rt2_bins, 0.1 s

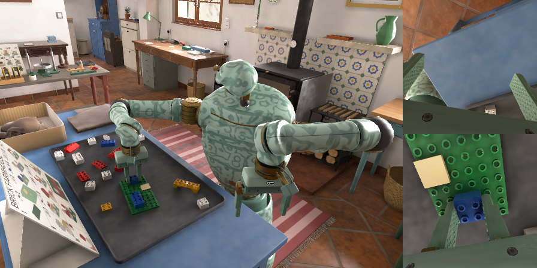R 479 -306 34, 1 0 -100, 81 -58 1, 30. L 568 196 182, 1 0 -100, 53 -85 1, 110. Base. Camera 1105 281 664, -80 -39 -46, -46 89 4

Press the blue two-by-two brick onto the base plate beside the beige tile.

0 128 128 124 128 128 128 254 128 128 128 128 128 128 0 128 128 128
